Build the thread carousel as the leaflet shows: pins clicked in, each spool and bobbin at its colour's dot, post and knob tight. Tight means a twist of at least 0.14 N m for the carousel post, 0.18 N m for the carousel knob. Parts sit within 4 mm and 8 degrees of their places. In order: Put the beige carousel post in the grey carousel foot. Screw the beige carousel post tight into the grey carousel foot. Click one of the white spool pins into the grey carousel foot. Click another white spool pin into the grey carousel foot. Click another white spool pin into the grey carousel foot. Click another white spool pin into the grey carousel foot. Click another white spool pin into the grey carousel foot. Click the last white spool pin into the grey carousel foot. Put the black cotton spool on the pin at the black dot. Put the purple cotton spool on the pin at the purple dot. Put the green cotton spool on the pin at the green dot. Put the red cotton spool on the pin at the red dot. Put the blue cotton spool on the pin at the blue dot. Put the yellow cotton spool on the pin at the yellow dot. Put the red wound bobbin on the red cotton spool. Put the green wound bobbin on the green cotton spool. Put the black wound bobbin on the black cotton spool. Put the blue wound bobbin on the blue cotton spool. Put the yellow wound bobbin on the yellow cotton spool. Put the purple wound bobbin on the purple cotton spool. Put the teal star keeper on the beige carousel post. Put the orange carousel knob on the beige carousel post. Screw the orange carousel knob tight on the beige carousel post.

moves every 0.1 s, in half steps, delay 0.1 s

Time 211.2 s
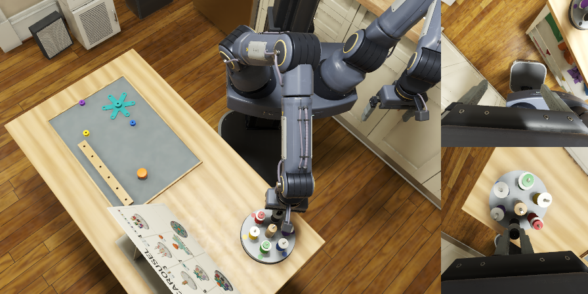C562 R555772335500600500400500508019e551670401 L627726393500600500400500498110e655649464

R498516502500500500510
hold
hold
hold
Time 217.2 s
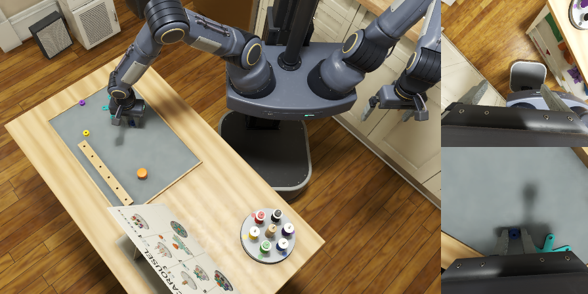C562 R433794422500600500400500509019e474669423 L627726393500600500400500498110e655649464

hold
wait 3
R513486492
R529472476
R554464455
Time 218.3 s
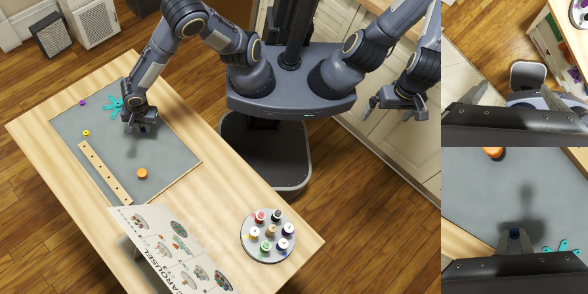C562 R450785407500600500400500509019e490659421 L627726393500600500400500498110e655649464

R587470427e562478486
R585472427e562482486
R584472429e560486488
R587472425e562488488
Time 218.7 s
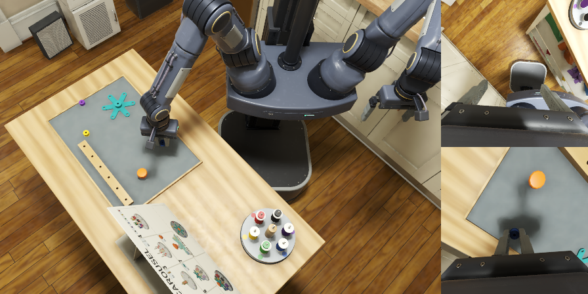C562 R467779392500600500400500509019e503655419 L627726393500600500400500498110e655649464

R587472425e562492486
R587472425e558496486
R587472427e556498485
R585474427e557502483
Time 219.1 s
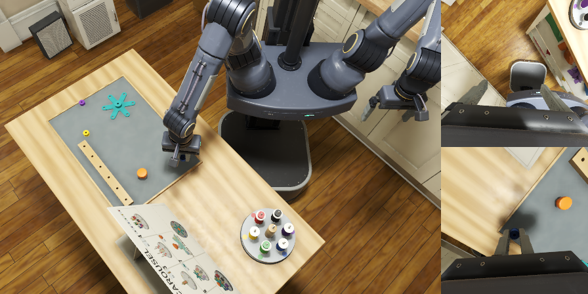C562 R486773376500600500400500509019e516654416 L627726393500600500400500498110e655649464

R587474427e557508481
R584476429e555510481
R587476425e553514479
R585476427e552518477
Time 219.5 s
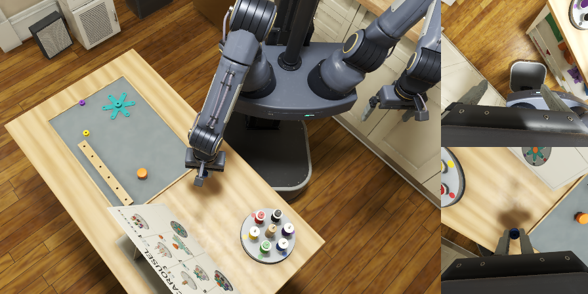C562 R504768361500600500400500509019e528656412 L627726393500600500400500498110e655649464

R585476427e550520476
R585478427e548524474
R585480427e546528472
R585480427e544534470
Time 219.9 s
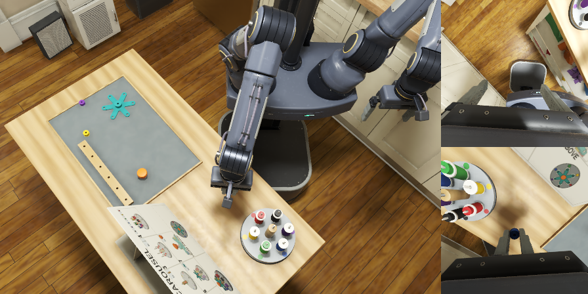C562 R522764345500600501400500509019e539661406 L627726393500600500400500498110e655649464

R585480425e543538467
R585482425e541544463
R587486427
R587490425
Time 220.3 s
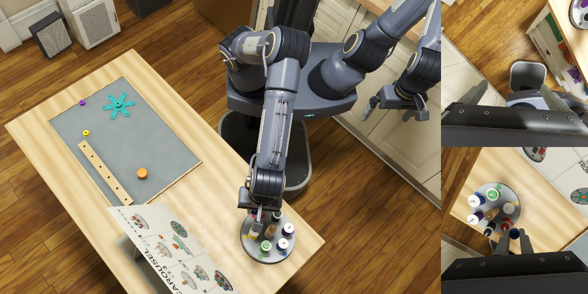C562 R540760329500600501400500509019e548670398 L627726393500600500400500498110e655649464

R582496428
R567510440
R550520456
R525516477
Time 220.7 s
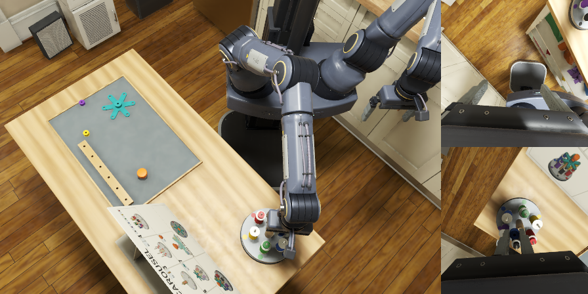C562 R557761315499600501400499509019e553683390 L627726393500600500400500498110e655649464

hold
hold
hold
hold
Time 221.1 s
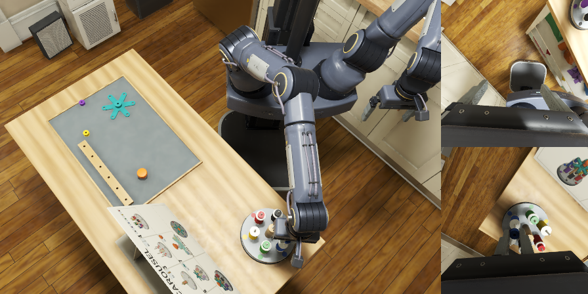C562 R559762313500600500400500509019e553685389 L627726393500600500400500498110e655649464

hold
R498498502
R496498501
hold
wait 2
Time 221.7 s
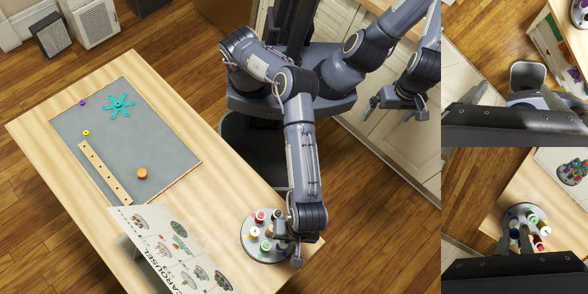C562 R558762313500600500400500509019e553685389 L627726393500600500400500498110e655649464

R499516504
R501532506
R499532504
R500518502
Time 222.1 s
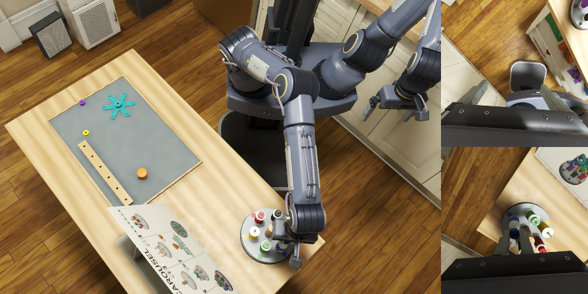C562 R558767313500600500400500509019e553686388 L627726393500600500400500498110e655649464

R500518502
R499524504
R498526502
R498524500498500500515
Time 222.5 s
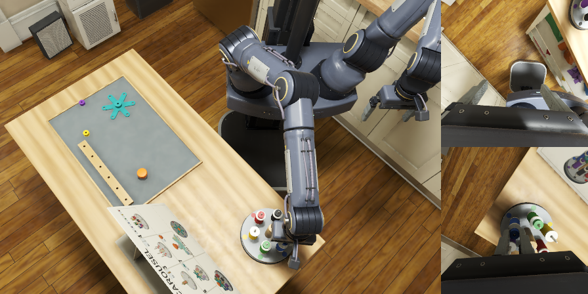C562 R559772313500600500400500509019e553688387 L627726393500600500400500498110e655649464

R498516502498500500510
hold
hold
hold
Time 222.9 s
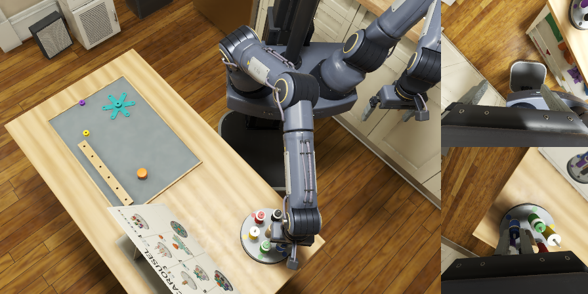C562 R558774313500600499400500509029e554688387 L627726393500600500400500498110e655649464

hold
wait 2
R500466502
R496434503
R480426513e493464519
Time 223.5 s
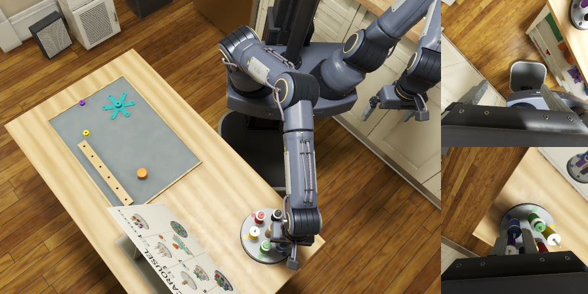C562 R559770313500600499400500509029e553685389 L627726393500600500400500498110e655649464

R458440527
R432458541
R410472553502500500505
R401488559
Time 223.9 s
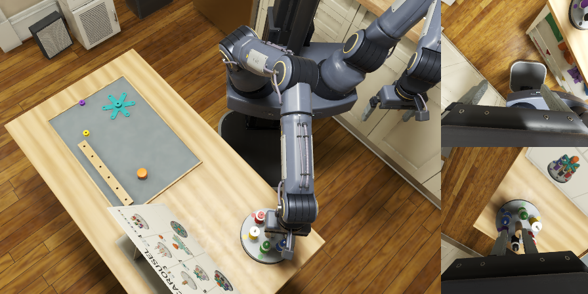C562 R548759319500600499400500509029e548674395 L627726393500600500400500498110e655649464

R399496561500500500500
R401502561
R401504561e460466527
R401508559
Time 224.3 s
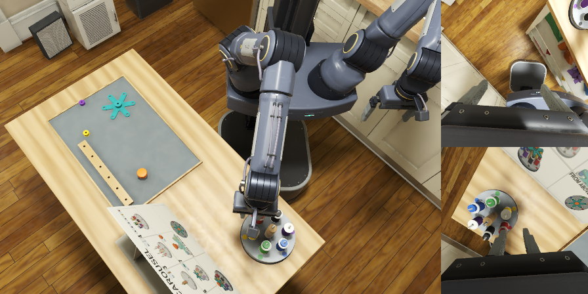C562 R527758332500600499400501509034e538664402 L627726393500600500400500498110e655649464

R403508560
R399510561
R399512561
R401514559
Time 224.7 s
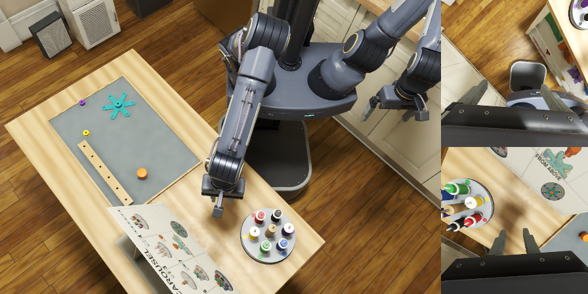C562 R507761344500600499400501509034e528659407 L627726393500600500400500498110e655649464

R401514561
R401514561e454494512
R403514558
R401516559
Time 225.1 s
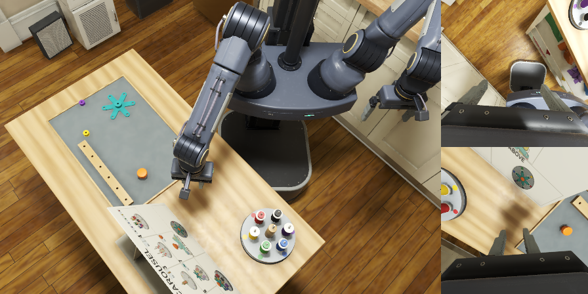C562 R483764357500600500400500509034e517658409 L627726393500600500400500498110e655649464

R403516560
R403518560
R405518560
R403518560500502500500
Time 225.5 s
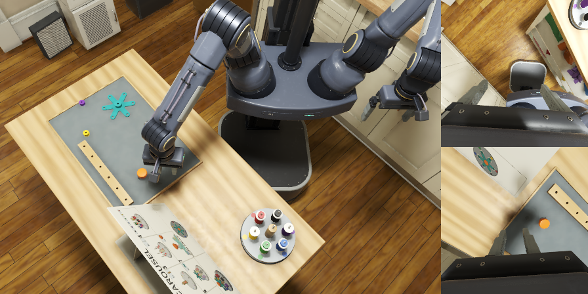C562 R465768368500600500400500509034e505659411 L627726393500600500400500498110e655649464

R403518560
R401520559e448522495
R405520558
R405520558
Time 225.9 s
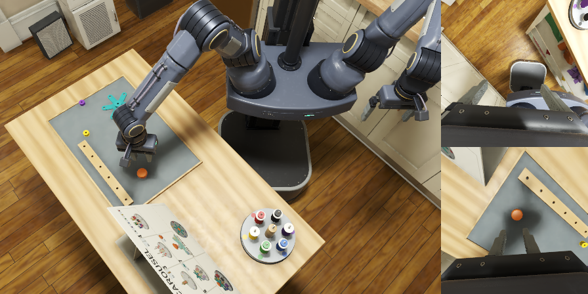C562 R442773381501600500400501509034e493663411 L627726393500600500400500498110e655649464

R403520560
R405520558
R405522558
R405522558
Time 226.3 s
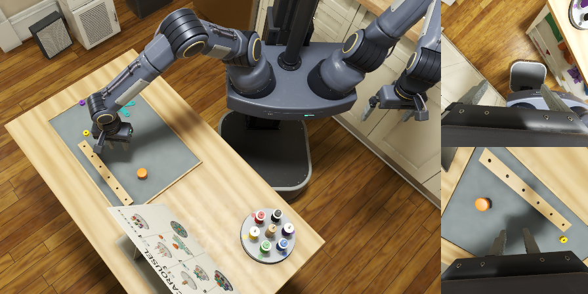C562 R422778393501600500400501509034e480671412 L627726393500600500400500498110e655649464

R405524558
R403524560
R407526558e440560510
R421524550
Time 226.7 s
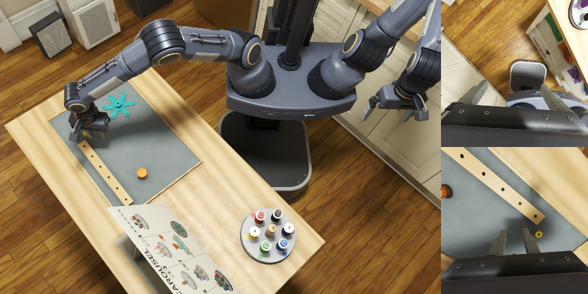C562 R404782404501600500400501510034e467682414 L627726393500600500400500498110e655649464

R440522540500502502500
R467512524
R491502509
hold
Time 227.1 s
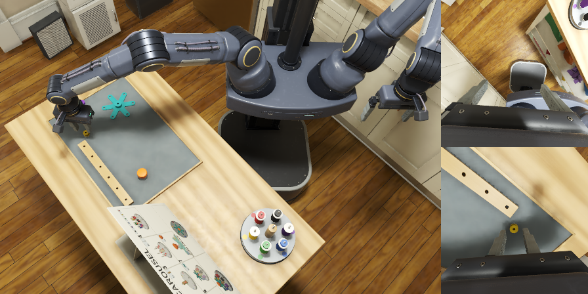C562 R393787410501600500401501510034e461689416 L627726393500600500400500498110e655649464

R502498500
R502500500
R504514501
R506528499
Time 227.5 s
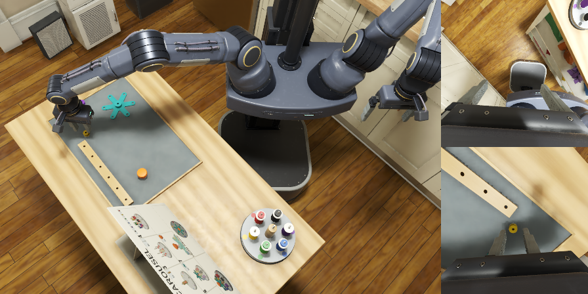C562 R393787410500600500401500510034e461689416 L627726393500600500400500498110e655649464

R506534501
R504530501
R502516502
hold
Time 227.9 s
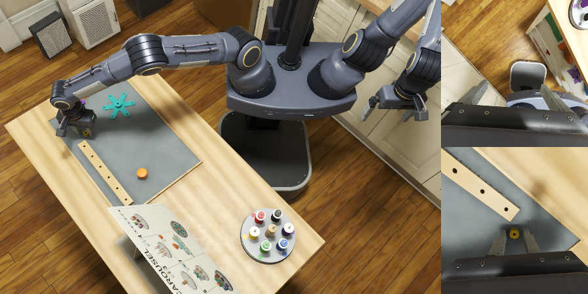C562 R394794410500600500401500510034e459693415 L627726393500600500400500498110e655649464

hold
R502496502500500500466
hold
hold
hold
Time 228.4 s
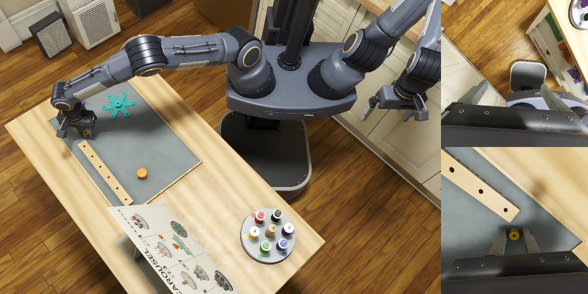C562 R394794410500600500401500510028e459693415 L627726393500600500400500498110e655649464

hold
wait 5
R504498501
R506498501
hold
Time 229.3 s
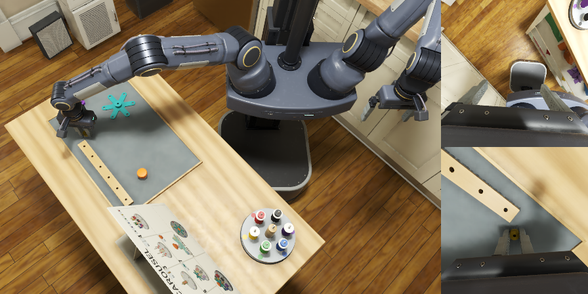C562 R394794410500600500401500510019e459692415 L627726393500600500400500498110e655649464

hold
hold
R513470496
R528442486
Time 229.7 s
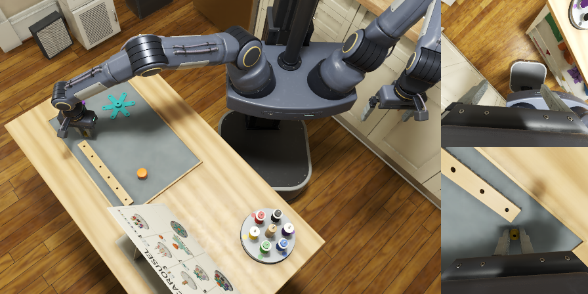C562 R395792410500600500401500510019e460691415 L627726393500600500400500498110e655649464

R555432467
R579444454
R592454446
R594460444e571444485
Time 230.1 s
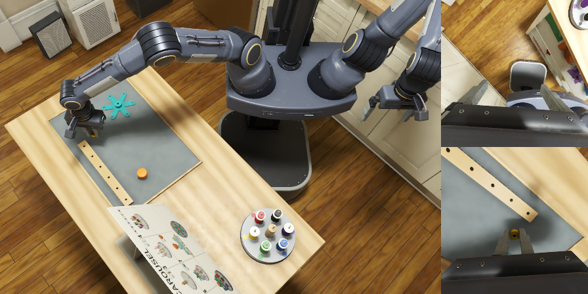C562 R409780401500600500401500510019e472676413 L627726393500600500400500498110e655649464

R597466442e570450487
R599470443e566456493
R597474442e561460496
R599476441e561464496
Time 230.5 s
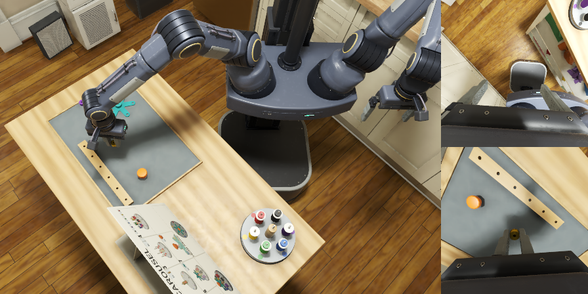C562 R430774388500600500401500510019e486667412 L627726393500600500400500498110e655649464

R599478441e559468496
R599480441e559474498
R599480441e557478496
R601482441e557482494
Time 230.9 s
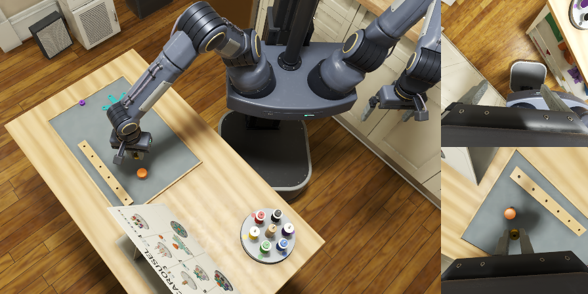C562 R453769374500600500401500510019e499661411 L627726393500600500400500498110e655649464

R599484443
R601484441
R597484440
R599486441
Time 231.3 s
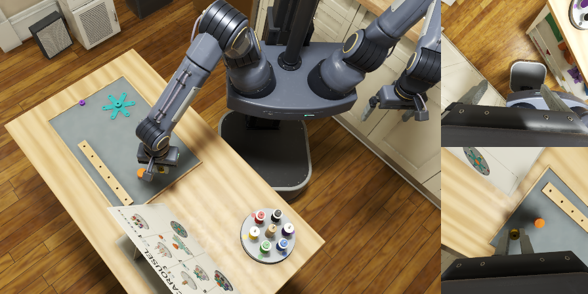C562 R471767363500600500401500510019e510658409 L627726393500600500400500498110e655649464

R601486439
R601488441
R599488439e559512480
R599490439
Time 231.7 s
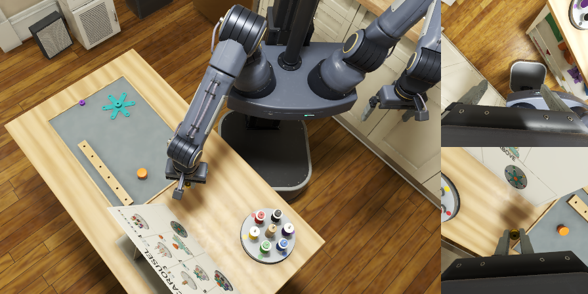C562 R492764350500600500401500510019e522659406 L627726393500600500400500498110e655649464

R599490439
R599490441
R601490439
R601492441
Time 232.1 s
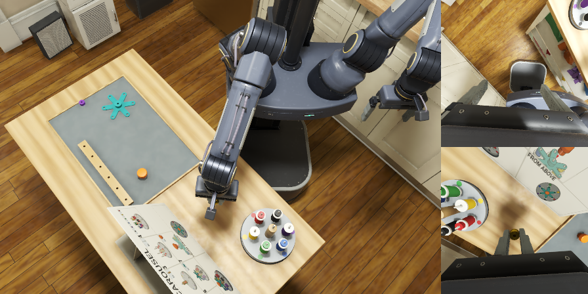C562 R513762337500600500401500510019e533664402 L627726393500600500400500498110e655649464

R599494441
R597496442e552538471
R584500449
R568502461
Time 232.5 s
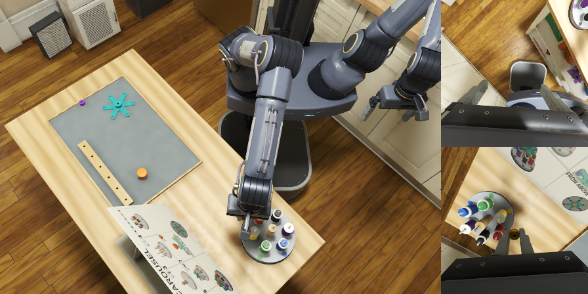C562 R533762325500600500401500510019e543671396 L627726393500600500400500498110e655649464

R535502478
R513500494
hold
hold
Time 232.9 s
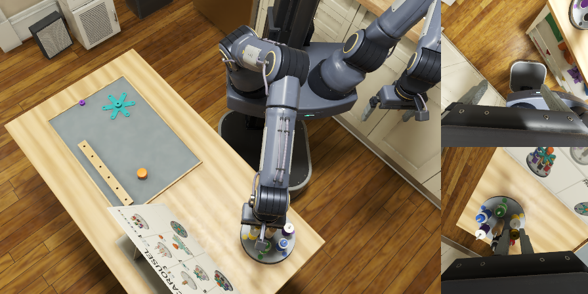C562 R538762322500600500401500510019e545674394 L627726393500600500400500498110e655649464

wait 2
R496500501
hold
R496500501
hold
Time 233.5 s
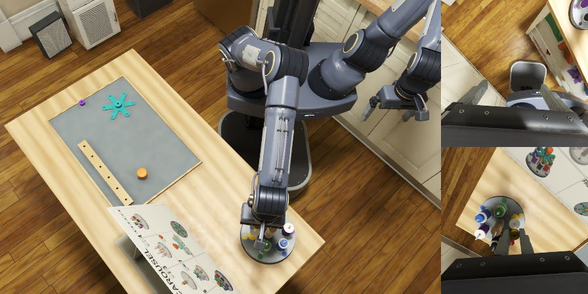C562 R537763322500600500401500510019e545674394 L627726393500600500400500498110e655649464

hold
hold
R500514500
R500528498
R500528498
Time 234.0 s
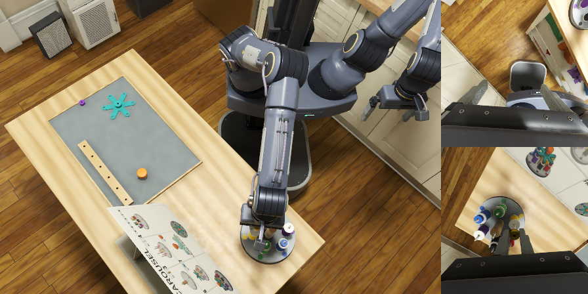C562 R538766322500600500401500510019e545675393 L627726393500600500400500498110e655649464

R500518500
R500520502
R497524504
R497528504
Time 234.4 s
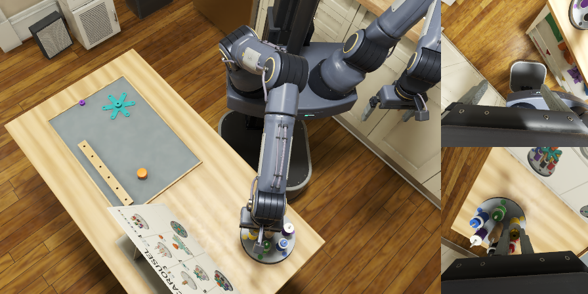C562 R537771322500600500401500510019e545677391 L627726393500600500400500498110e655649464

R500524502500500500514
R500514502500500500510
R500504502
hold
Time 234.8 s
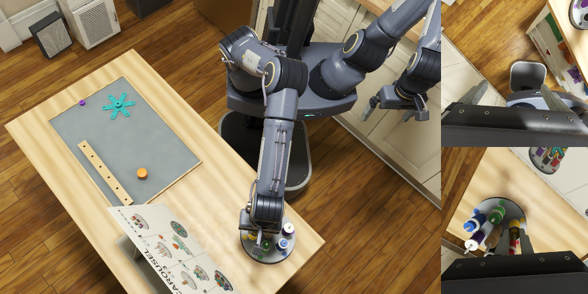C562 R538774322500600500401500510029e545678390 L627726393500600500400500498110e655649464

hold
hold
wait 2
R500468502
R497438504
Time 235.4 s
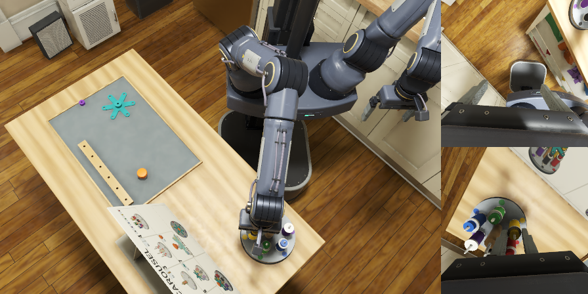C562 R538772322500600500401500510029e545678391 L627726393500600500400500498110e655649464

R482436516
R462454531
R437474550e477460533
R421486564500500500505
